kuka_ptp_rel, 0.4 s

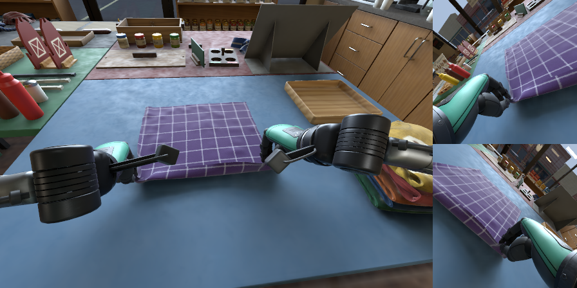R joints 88 76 -79 141 44 -65 62, 474 -172 41, 14 2 -99, 97 21 15, 0, tips 14 43 122, 21 53 126, 4 53 125, -13 47 122, -28 49 110. L joints 92 57 -84 142 37 -99 96, 453 144 37, 13 3 -99, -95 -27 -13, 0, tips 15 -46 121, 22 -57 125, 4 -53 123, -12 -52 122, -28 -53 109. Torso joints 141. Base. Head -6 30. Camera 205 -10 379, 70 -9 -71, -10 -99 3

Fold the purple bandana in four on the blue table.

R: PTP_REL {A1 0.87, A2 0.06, A3 1.02, A4 0.39, A5 1.94, A6 -1.18, A7 -0.31}
R: GRIP(0.1)
L: PTP_REL {A1 0.76, A2 0.36, A3 1.28, A4 0.29, A5 2.12, A6 -0.05, A7 -1.24}
L: GRIP(0.6)
